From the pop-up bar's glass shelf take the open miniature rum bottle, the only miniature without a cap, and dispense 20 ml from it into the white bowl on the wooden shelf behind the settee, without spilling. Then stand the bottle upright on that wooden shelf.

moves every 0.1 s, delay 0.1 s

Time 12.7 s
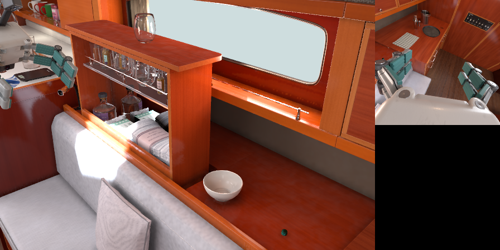C527 R435557399570550448442497419120e298527355

hold
R501499504500499500500
R502500510500497500500
R504501523500493499500
R505502537500489499500
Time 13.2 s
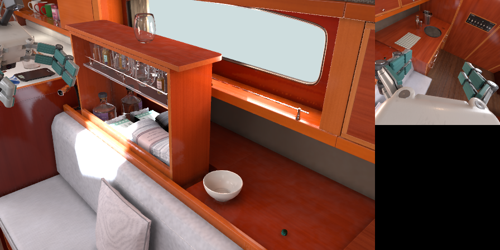C527 R436558407574549454448498415120e300526354

R504504547500487499500
R502504551501486499500
R500504552501485499500
R497505553501485498500
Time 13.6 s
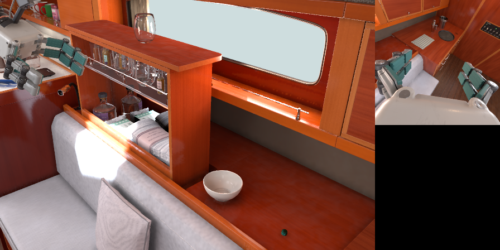C527 R437560427582548468465499407120e310523352

R495505553501486498500
R494506553501486499500
R494507552501486499500
R493507552502486498500
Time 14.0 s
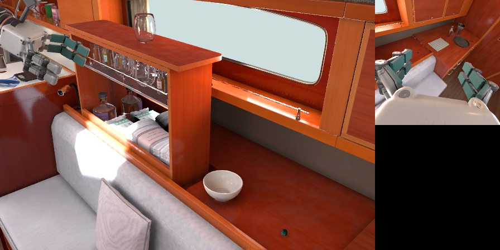C527 R434562451588545486484500401120e320519354

R493508552502487498500
R494509552502487498497
R497511551502488497500
R501513551502488497495
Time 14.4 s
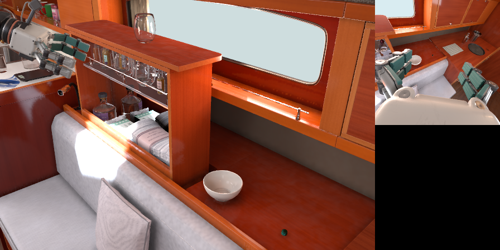C527 R432567474591541503503502400117e329515363

R505515550502489497500
R509516548503490496497
R513517547503490496500
R515519545502491496496
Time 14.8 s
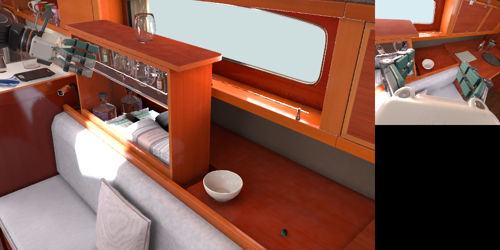C527 R436575497592535519518504402112e336512380

R515520544502491496500
R515521544502491496496
R514522544502491496500
R512522545502491496494
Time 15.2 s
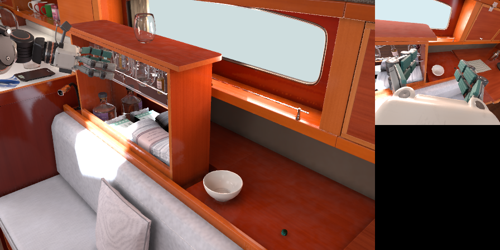C527 R442585517591528531531505405103e344512401

R510523545502490496500
R508524544501490496495
R506524544501490496500
R505525545501490496494
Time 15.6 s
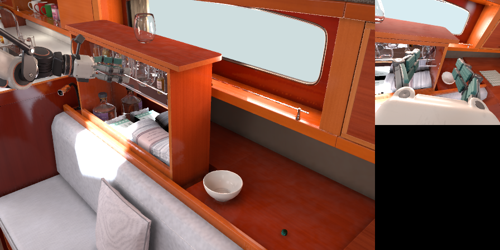C527 R446596538587522545545504411092e353517421

R504525544501490496500
R503525544501490496494
R502525542501490496500
R501524541501490496500
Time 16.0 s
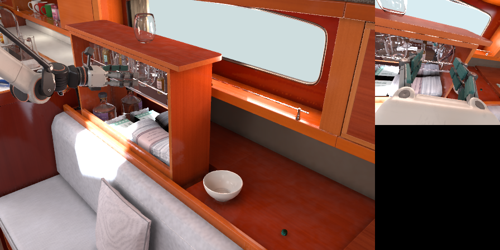C527 R448608558581515557558502418080e361526439

R500518532501492497497
R500511521500495498500
R500504510
R500500502500499500500
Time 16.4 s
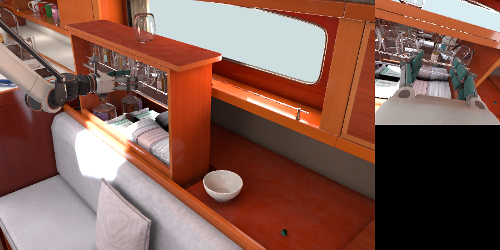C527 R448614569576512563564500423077e365533447

hold
hold
hold
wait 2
R499497498
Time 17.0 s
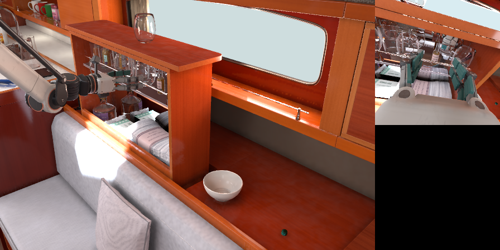C527 R448614569576512564564500423077e365533447

hold
hold
hold
R502499502500500500497
R506499505500500501491
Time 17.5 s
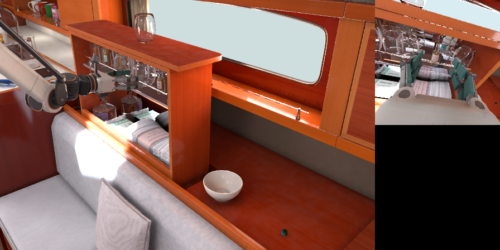C527 R448614569576512564564500423076e365533447

R512500510499500501500
R517501514499500501492
R521502518499500502500
R523503520499499502496
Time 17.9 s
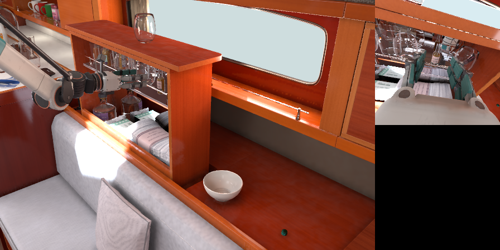C527 R455615575576515564564500423059e369537451

R522503519499499501500
R520503517499500501500
R517503515
R515504513
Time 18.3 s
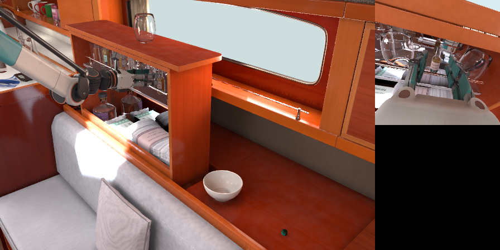C527 R465617584575517564564500424055e374543456

R513503511
R510503508
R506501505
R503499503
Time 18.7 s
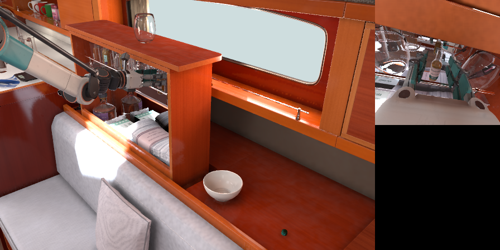C527 R471619589575517564564500424055e376547459

hold
R499499499
hold
hold
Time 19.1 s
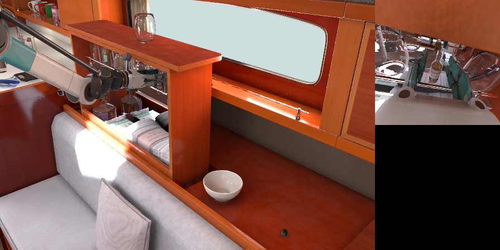C527 R471620589575517564565500424055e377548459

hold
hold
R498497499
hold
R498498499
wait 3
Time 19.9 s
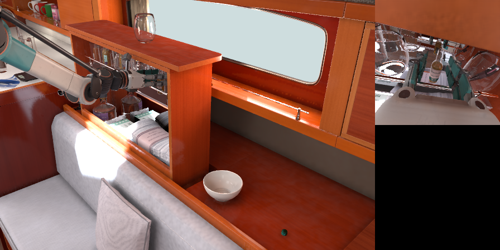C527 R471619589575517564565500424055e377548459

R499498499500500500463
hold
hold
hold
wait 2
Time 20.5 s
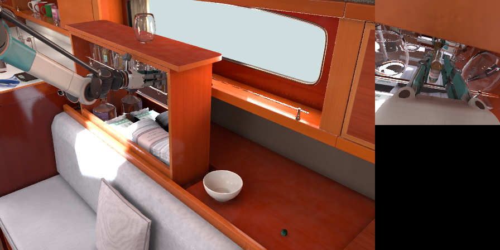C527 R471619589575518564565500424029e377548459

R498495498
R498492498501500499500
R496488496503500496500
R494485494506500492500
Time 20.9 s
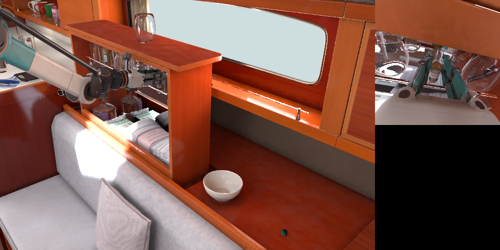C527 R471618589575516564565500424029e376547459

R492485493509500489500
R491487492511500488500
R490490491512500487500
R489492490512500486500
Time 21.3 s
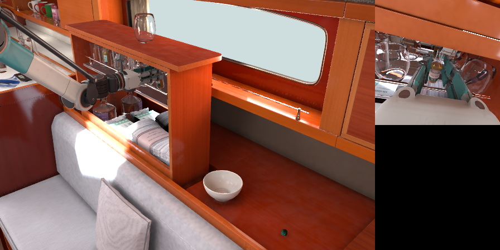C527 R468612586576495565565500424029e376549461

R488493490512500486500
R488494490512500487500
R487495489512500487500
R487496489512500486500
